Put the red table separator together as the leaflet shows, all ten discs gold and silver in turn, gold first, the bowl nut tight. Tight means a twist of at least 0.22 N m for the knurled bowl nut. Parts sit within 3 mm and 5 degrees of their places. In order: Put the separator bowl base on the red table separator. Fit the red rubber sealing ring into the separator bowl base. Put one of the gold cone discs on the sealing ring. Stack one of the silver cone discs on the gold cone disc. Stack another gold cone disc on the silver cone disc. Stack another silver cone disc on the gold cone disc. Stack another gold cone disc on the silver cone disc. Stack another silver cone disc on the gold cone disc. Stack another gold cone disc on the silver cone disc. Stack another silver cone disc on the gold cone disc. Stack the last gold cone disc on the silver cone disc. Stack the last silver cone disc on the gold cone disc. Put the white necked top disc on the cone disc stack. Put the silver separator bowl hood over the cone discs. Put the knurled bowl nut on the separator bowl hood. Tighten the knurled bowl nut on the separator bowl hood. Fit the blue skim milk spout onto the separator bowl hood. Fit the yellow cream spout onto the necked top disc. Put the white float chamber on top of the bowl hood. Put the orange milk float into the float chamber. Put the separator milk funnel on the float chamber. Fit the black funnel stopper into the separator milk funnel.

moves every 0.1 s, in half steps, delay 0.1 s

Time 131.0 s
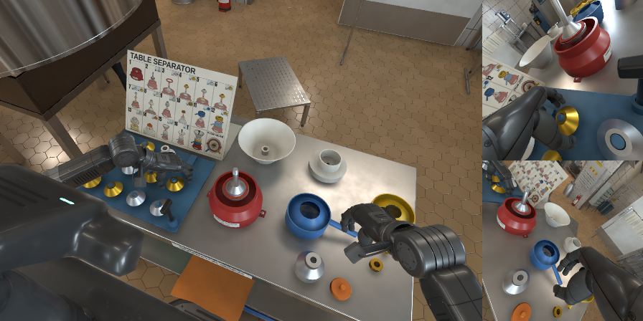C553 R565655312500600501488499599026t515526624i524567625m507567625r490541566l479540559e582611212 L448696377500600500407500463068t515495625i524411626m506412625r490460566l478461559e357657334

L499458498
L500474500
hold
hold
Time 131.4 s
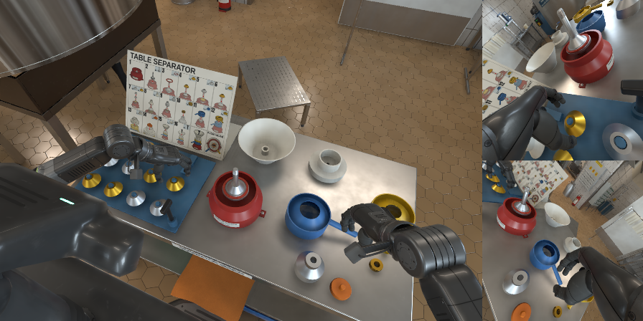C553 R565655312500600501488499599026t515526624i524567625m507567625r490541566l479540559e582611212 L448687377500600500407500462068t515495625i524411626m506412625r490460566l478461559e357654336

hold
hold
L498512501500502500500
L498524501
L497534499
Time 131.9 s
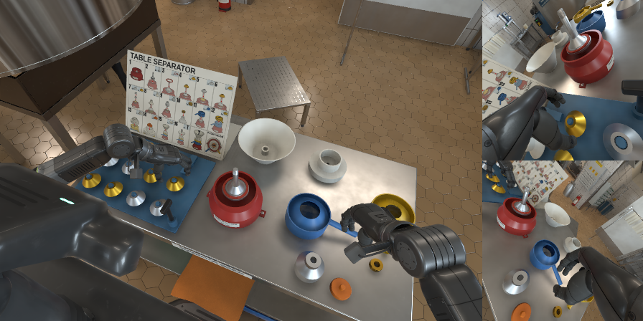C553 R565655312500600501488499599026t515526624i524567625m507567625r490541566l479540559e582611212 L448687378500600500407500463068t515495625i524411626m506412625r490460566l478461559e357655336

L497536499
L498532501
L500524500
L500514500
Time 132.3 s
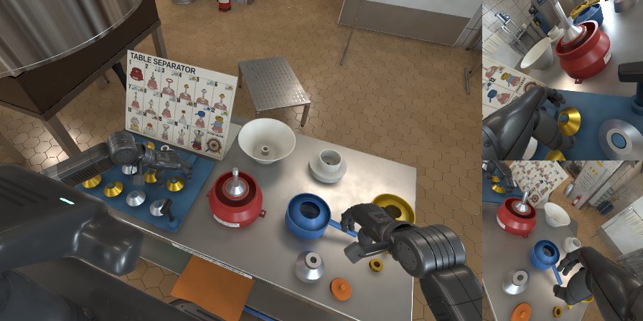C553 R565655312500600501488499599026t515526624i524567625m507567625r490541566l479540559e582611212 L448695378500600500407500463068t515495625i524411626m506412625r490460566l478461559e357657334

hold
hold
hold
Lt500496500i500504500m500505500
hold
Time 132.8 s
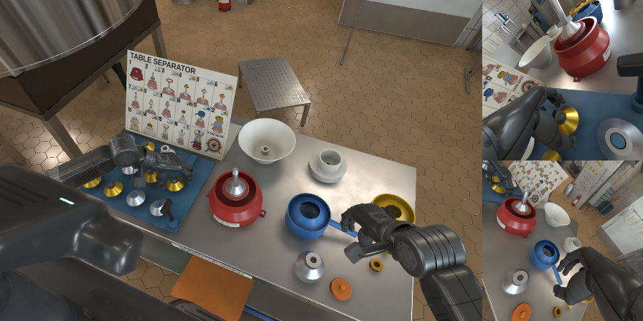C553 R565655312500600501488499599026t515526624i524567625m507567625r490541566l479540559e582611212 L448697378500600500407500463068t515495625i524411626m506412625r490460566l478461559e357658334

Lt500496500i500504500m500505500
Lt500497500i500504500m500503500
Lt500497500
Lt500501500i500500499
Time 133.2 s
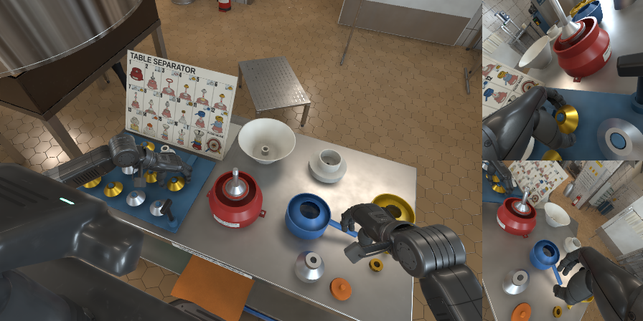C553 R565655312500600501488499599026t515526624i524567625m507567625r490541566l479540559e582611212 L448697378500600500407500463058t515490625i524417626m506418625r490460566l478461559e357658334

Lt500498500i500501500m500502500r500500499l501500499
Lt500499500m500501500r499500500l501500500
Lt500498500i500502501m500501500r500500499
Lt500498500i500502500m500501500r500500499l500500499
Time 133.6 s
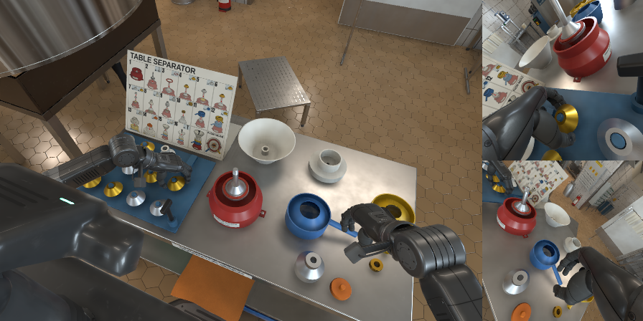C553 R565655312500600501488499599026t515526624i524567625m507567625r490541566l479540559e582611212 L448697378500600500407500463056t515489625i524418625m506419625r490460566l479461559e357658334

Lt500499500i500501500r500500501l500501500
Lt500499500i500499500m500499500r500500501
Li500499500l500500501
hold
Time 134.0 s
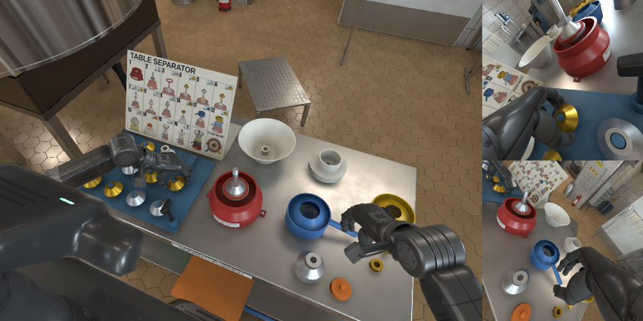C553 R565655312500600501488499599026t515526624i524567625m507567625r490541566l479540559e582611212 L448697378500600500407500463054t515488625i524419626m506419625r490460566l479461559e357658334

hold
Lt500501500i500499500m500498500
Lt500507500i500493500m500493500
Lm500493500
hold
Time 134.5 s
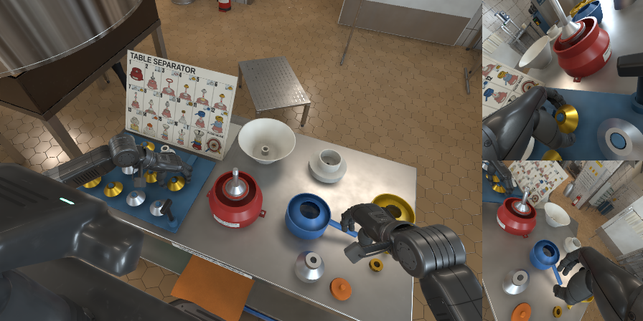C553 R565655312500600501488499599026t515526624i524567625m507567625r490541566l479540559e582611212 L448697378500600500407500463063t515492625i524414626m506414625r490460566l478461560e357658334

hold
hold
L499476498
L497456499
L498450501
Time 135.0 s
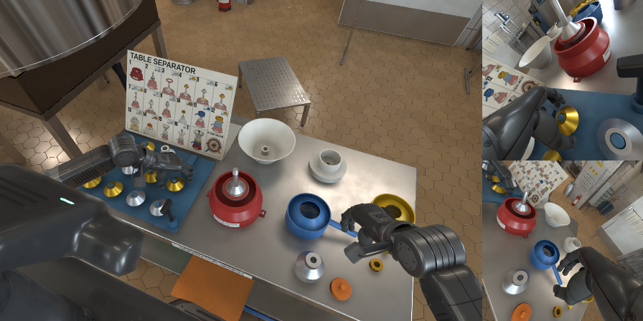C553 R565655312500600501488499599026t515526624i524567625m507567625r490541566l479540559e582611212 L448696377500600500407500463068t515495625i524412626m506411625r490460566l478461560e357657334

L498458501
L498474501
L500492500
hold
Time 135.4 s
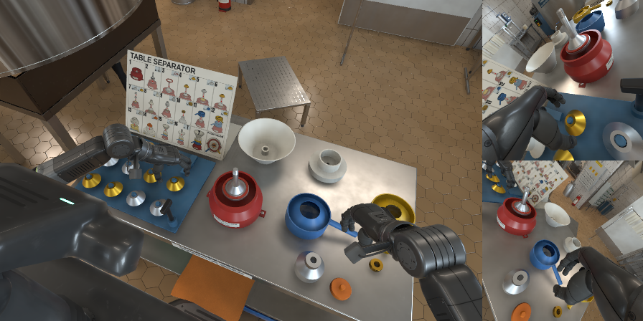C553 R565655312500600501488499599026t515526624i524567625m507567625r490541566l479540559e582611212 L448687378500600500407500463069t515495625i524412626m506411625r490460566l478461560e357654336

hold
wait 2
L500510500
L500524500
L498534501
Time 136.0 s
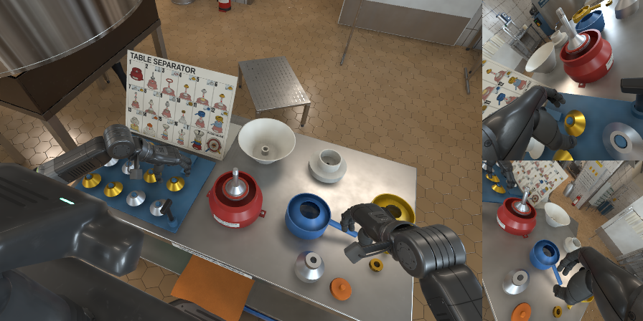C553 R565655312500600501488499599026t515526624i524567625m507567625r490541566l479540559e582611212 L448689377500600500407500463069t515495625i524412626m506411625r490460566l478461560e357655336

L498536501500498500500
L500532500
L500524500
L498514501
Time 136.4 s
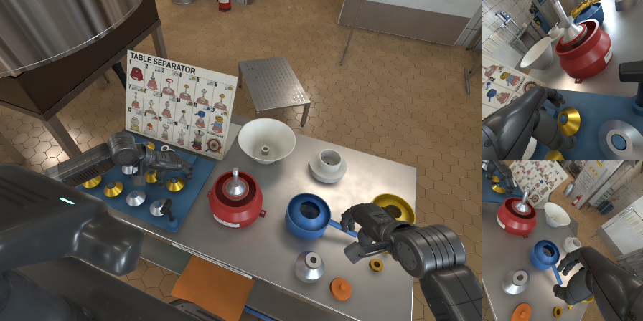C553 R565655312500600501488499599026t515526624i524567625m507567625r490541566l479540559e582611212 L448696378500600500407500463069t515495625i524412626m506411625r490460566l478461560e357657334

hold
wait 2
Lt500496500i500504500m500505500
L500498500
Lt500496500i500504500m500505500
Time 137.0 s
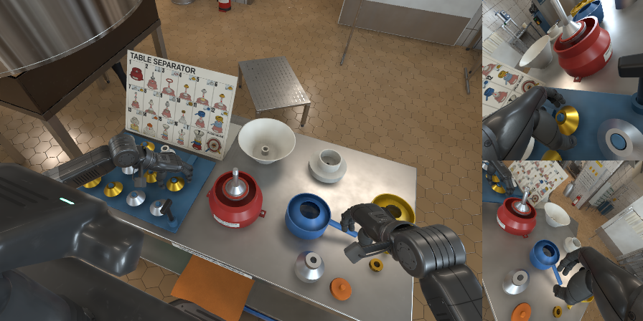C553 R565655312500600501488499599026t515526624i524567625m507567625r490541566l479540559e582611212 L448697378500600500407500463067t515494625i524413626m506413625r490460566l478461560e357658334

Lt500496500i500504500m500503500
hold
Lt500501500i500500499
Lt500498500i500501500m500502500r500500499l501500499
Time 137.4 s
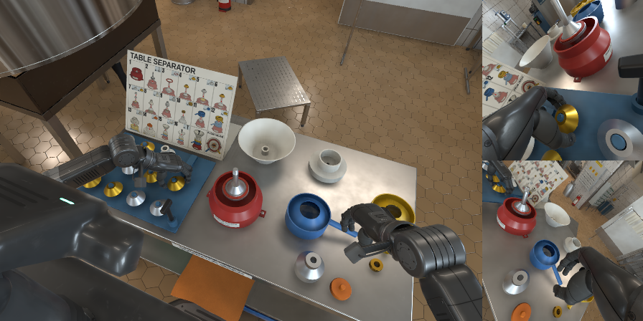C553 R565655312500600501488499599026t515526624i524567625m507567625r490541566l479540559e582611212 L448697378500600500407500463057t515490625i524418626m506418625r490460566l478461560e357658334

Lt500499500m500501500r500499500l501500500
Lt500498500m500501500
Lt500498500i500502500m500501500r500500498l500500499
Lt500499500i500499500m500499500r500501500l500500501
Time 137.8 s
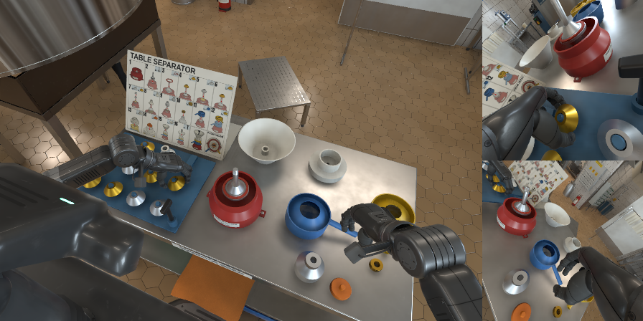C553 R565655312500600501488499599026t515526624i524567625m507567625r490541566l479540559e582611212 L448697378500600500407500463055t515489625i524419626m506419625r490459566l479461559e357658334

Li500499500m500499500l500500501
Li500499500r500500501l500500501
hold
hold
Lt500506500i500494500m500494500
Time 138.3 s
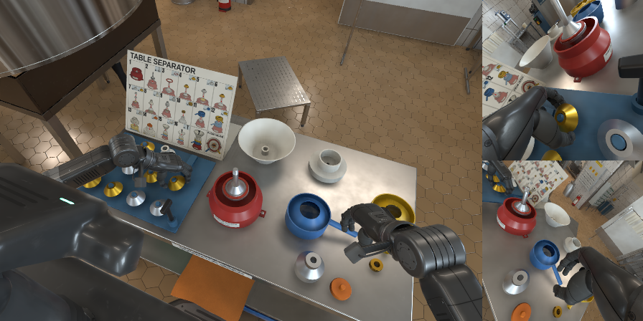C553 R565655312500600501488499599026t515526624i524567625m507567625r490541566l479540559e582611212 L448697378500600500407500463054t515488625i524419626m506418625r490460566l479461560e357658334

Lt500507500i500493500m500493500
hold
hold
hold
